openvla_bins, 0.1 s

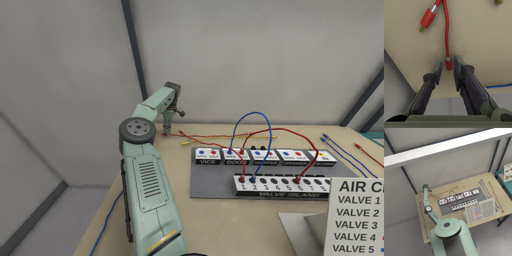R -146 3 807, -20 78 59, -17 56 -81, 24. Base. Camera 515, 0 -82 -57

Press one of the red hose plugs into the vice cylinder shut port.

135 127 127 128 144 139 50 128 128 128
